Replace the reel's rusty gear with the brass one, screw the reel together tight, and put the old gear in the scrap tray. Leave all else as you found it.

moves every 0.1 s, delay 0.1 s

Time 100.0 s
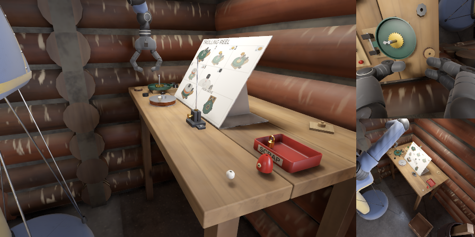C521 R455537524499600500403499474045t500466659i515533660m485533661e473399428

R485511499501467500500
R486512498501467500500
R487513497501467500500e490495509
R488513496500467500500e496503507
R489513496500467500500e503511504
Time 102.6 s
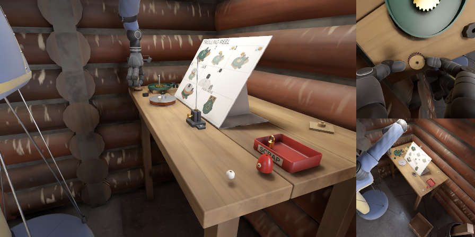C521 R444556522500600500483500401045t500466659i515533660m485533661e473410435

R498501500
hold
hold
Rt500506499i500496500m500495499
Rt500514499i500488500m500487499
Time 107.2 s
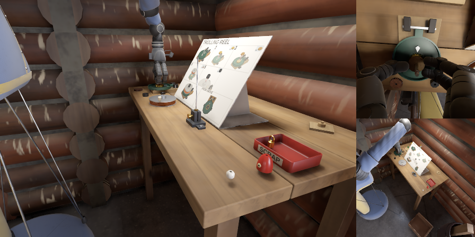C521 R474550515500600500536500407030t500474658i515526660m485525660e478401423

hold
hold
hold
Rt500506497i500494498m500495498
Rt500501500i500499500m500499500
Rt500498500i500502500m500502500
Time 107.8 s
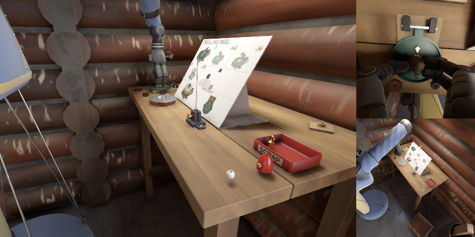C521 R474551515501600500535500406030t500474658i515526660m485525660e479403422

Rt500497500i500503500m500503500
Rt500495500i500505500m500505500
Rt500496500i500503500
hold
hold
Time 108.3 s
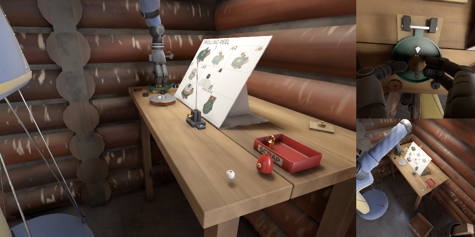C521 R474551515501600500535500407039t500469658i515530660m485530660e479403422

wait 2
R499495500
R499486500
R499479500
R499476500
R499476500
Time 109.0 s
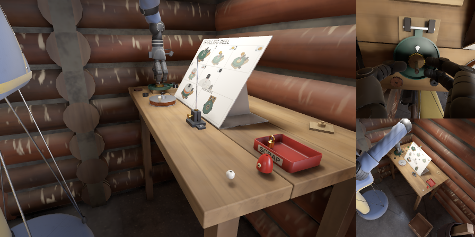C521 R474546515501600501536500407039t500468658i515530660m485530660e479400421

R499476500
R500477493500498500500
R503478479500495500500
R505483463499491500500
R507491453499488500500e509482464
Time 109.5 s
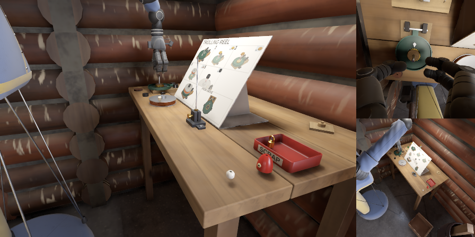C521 R475534511501600501539500408039t500468658i515530660m485530660e478391414

R508498448500487501500e511486461
R508502447499487501500
R508505448499487500500
R508507449499487500500
R507511450499487500500e521511456
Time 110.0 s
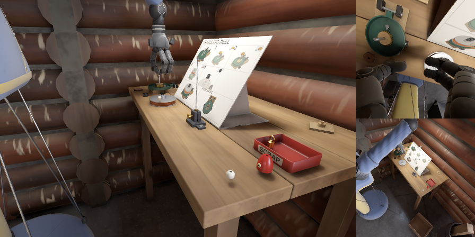C521 R480534481501600501561500421039t500468658i515530660m485530660e485382389

R507517451499487500500e525521456
R506522459499488500500e526531462
R504524472499490500500e520529476
R501520484499493500500
R499509495
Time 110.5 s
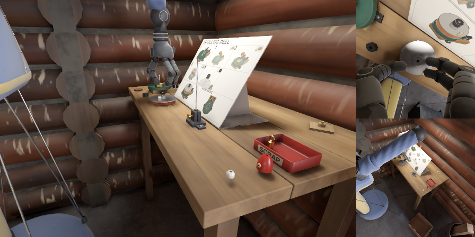C521 R483544460500600500576500435040t500468658i515530660m485530660e495393373

hold
hold
hold
R498506501
R497513502500501500500
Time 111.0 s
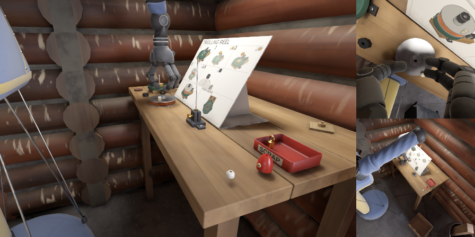C521 R483546458501600500578499437040t500468658i515530660m485530660e496394372

R497516502
R497515501
R498512501
R498509501
R498505500
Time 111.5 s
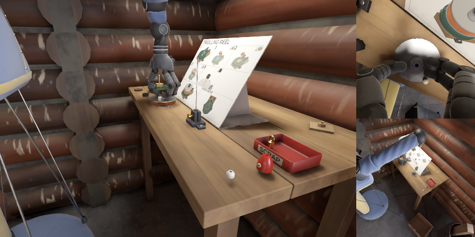C521 R483555459500600500577500436040t500468658i515530660m485530660e498401375

R499501500500500500500
Rm500501500
hold
Rt500506500i500496500m500496500
Rt500513500i500488500m500489500
Rm500489500
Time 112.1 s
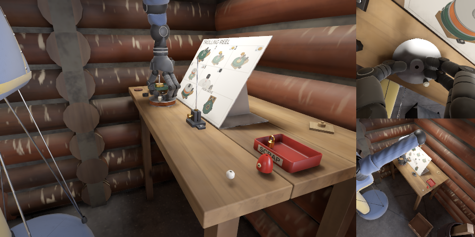C521 R483555459500600500577499436038t500469658i515529660m485529660e498401375

Rt500508501i500490501m500489501
Rt500497499i500499499m500498499
Rt500505495i500494496m500493496
Rt500512491i500489493m500488493
Rt500515492i500488494m500488494
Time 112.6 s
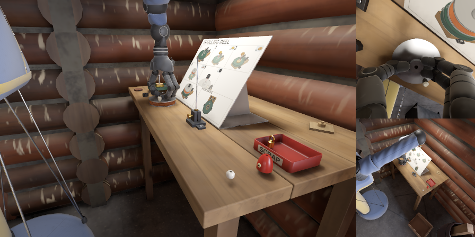C521 R483555459500600500577500436023t500476658i515521660m485522660e498401375

R498497501t500517492i500486494m500485494
R498489501i500485494
R498479502501498501500m500484493
R497468509501493501500i500484492e491479498
R494460518500487500500
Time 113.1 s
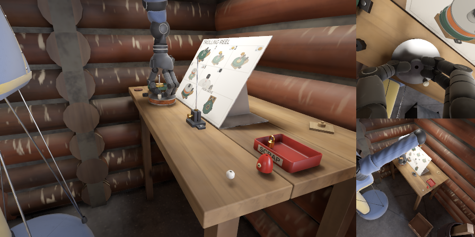C521 R483550460500600500579501438021t500478657i515521661m485522661e496396374

R492458528499484499500
R491461533499482500500
R490468539500481501500
R490475543500481500500
R488485547500482500500e482492541
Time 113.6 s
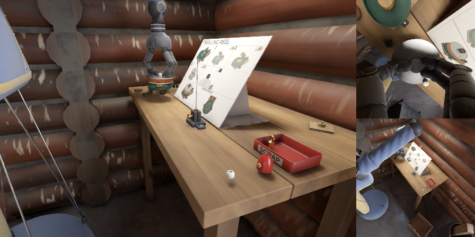C521 R479532474500600500593500463021t500478658i515521661m485522661e488385383

R488492548500482500500
R489498542500485500500
R491501532501488500500
R495501517501493500500
hold
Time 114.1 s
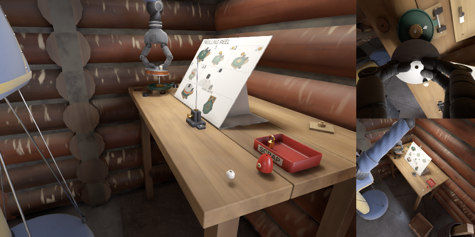C521 R474529497500600500600500492021t500478658i515521661m485522661e479383403

hold
hold
R498499509501500498500
R498500519t500515493i500484491m500483491
R499501523500500497500
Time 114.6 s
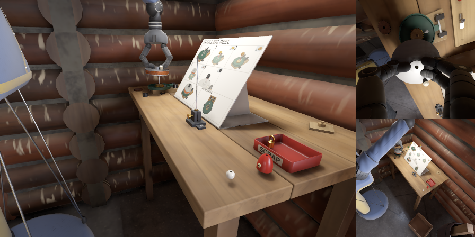C521 R474529499500600501600500495021t500478658i515521661m485522661e479383405

R499501522500501497500
R499501522501500497500
R499501521501500497500
R499502518
R499503514501500498500
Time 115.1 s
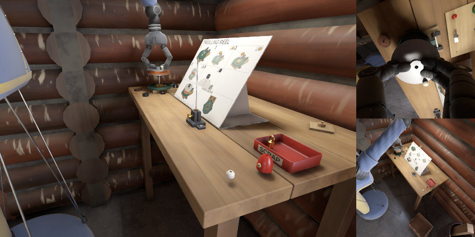C521 R474530511505600501600495494021t500478658i515520661m485522661e474386416

R499504508
R499504502
R499503500
R499503499
hold
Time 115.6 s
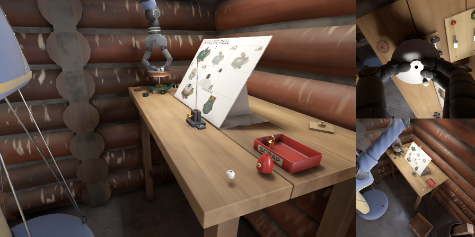C521 R474533515506600502600494494021t500478658i515520661m485522661e473388419

hold
hold
R499507500
R499515500
R499519501
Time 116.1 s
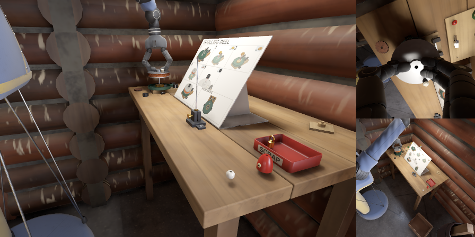C521 R474535515506600502600494494021t500477658i515520661m485522661e474390420

R498518501
R498513500
R498507500
R498503500
hold
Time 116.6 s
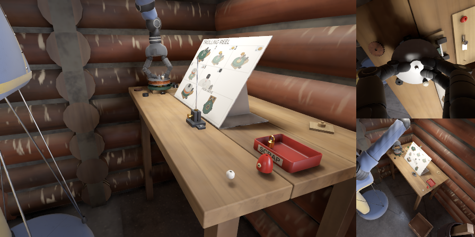C521 R474544515506600502600494494021t500478658i515520661m485522661e475395422

hold
hold
Rt500511495i500488493m500487493
Rt500504499i500496498m500495498
Rt500499500i500501500m500501500
Rt500498500i500502500m500502500
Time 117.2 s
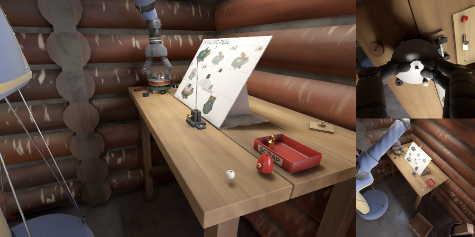C521 R474544515506600502600494494021t500477658i515520661m485522661e476396422

Rt500496500i500503500m500503500
Rt500495500i500504500m500504500
Rt500493500i500509499m500507499
Rt500493501i500507499m500505499
Rt500494501i500504499
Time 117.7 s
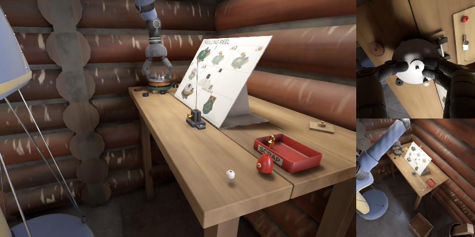C521 R474544515506600502600494494033t500472658i515526661m485527661e475395422

hold
R499499501i500499500
R499494501
R499488500t500499501
R499483500t500502500
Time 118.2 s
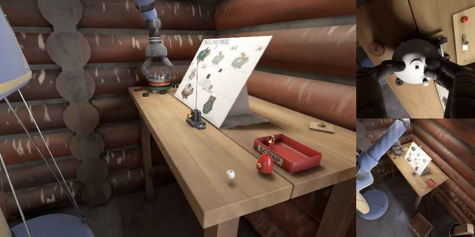C521 R474543515506600502600494494042t500466659i515530660m485530660e475395422

R499481498500501500500t500503500
R499480490500506500500
R500482479500511501500e506490481
R498489471500516502500m500499500
R494497469500518502500
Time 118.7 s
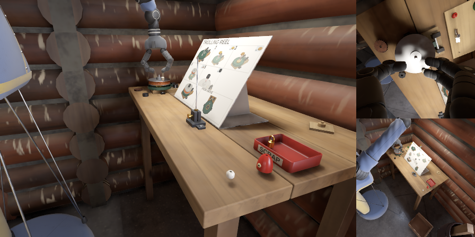C521 R474534510506600502599494486039t500468659i515529660m485530660e476389416

R488505470500518502500
R485510473500518502500
R482515478500519502500
R480519483499519502500
R479522487499518501500
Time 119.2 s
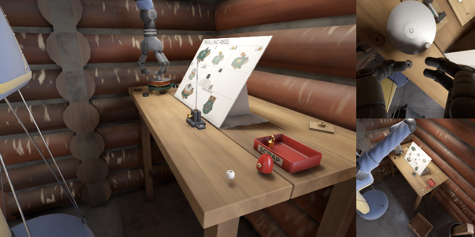C521 R468538495503600501588498453038t500469659i515529660m485529660e484392404

R480524490499517501500
R483522493500515501500
R486518495500512501500
R492509498500507501500
Re500503502
